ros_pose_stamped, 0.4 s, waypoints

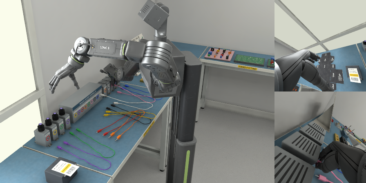R 196 -757 860, 8 -7 -99, -68 -73 0, 7, tips 9 28 104, 18 47 107, 3 49 106, -8 36 47, -19 35 42. L 519 233 1348, 0 0 -100, -100 0 0, 81, tips 13 10 103, 18 -89 104, 3 -90 105, -11 -90 102, -24 -88 86. Base. Camera 453 1346 1896, -18 -87 -46, -98 20 1
right_pose: {position: {x: 0.1960, y: -0.7573, z: 0.8598}, orientation: {x: 0.930, y: -0.364, z: 0.051, w: 0.019}}
right_gripper: {position: 0.0070}
right_thumb: {thumb_x: 0.0088, thumb_y: 0.0280, thumb_z: 0.1043}
right_index: {index_x: 0.0182, index_y: 0.0467, index_z: 0.1067}
right_middle: {middle_x: 0.0034, middle_y: 0.0485, middle_z: 0.1058}
right_ring: {ring_x: -0.0083, ring_y: 0.0357, ring_z: 0.0467}
right_little: {little_x: -0.0187, little_y: 0.0348, little_z: 0.0425}
left_pose: {position: {x: 0.5190, y: 0.2335, z: 1.3479}, orientation: {x: 0.707, y: -0.707, z: -0.001, w: 0.000}}
left_gripper: {position: 0.0806}
left_thumb: {thumb_x: 0.0126, thumb_y: 0.0103, thumb_z: 0.1033}
left_index: {index_x: 0.0177, index_y: -0.0890, index_z: 0.1043}
left_middle: {middle_x: 0.0034, middle_y: -0.0895, middle_z: 0.1052}
left_ring: {ring_x: -0.0105, ring_y: -0.0901, ring_z: 0.1021}
left_little: {little_x: -0.0237, little_y: -0.0879, little_z: 0.0857}
base: {forward: 0.0000, left: 0.0000, turn_left: 0.000}

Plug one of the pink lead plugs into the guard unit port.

right_pose: {position: {x: 0.1949, y: -0.7566, z: 0.8596}, orientation: {x: 0.930, y: -0.364, z: 0.050, w: 0.018}}
right_gripper: {position: 0.0130}
right_thumb: {thumb_x: 0.0101, thumb_y: 0.0256, thumb_z: 0.1036}
right_index: {index_x: 0.0212, index_y: 0.0493, index_z: 0.1058}
right_middle: {middle_x: 0.0048, middle_y: 0.0526, middle_z: 0.1049}
right_ring: {ring_x: -0.0085, ring_y: 0.0357, ring_z: 0.0470}
right_little: {little_x: -0.0177, little_y: 0.0340, little_z: 0.0433}
left_pose: {position: {x: 0.5186, y: 0.2338, z: 1.3479}, orientation: {x: 0.708, y: -0.707, z: 0.000, w: 0.000}}
base: {forward: -0.0002, left: 0.0001, turn_left: 0.000}
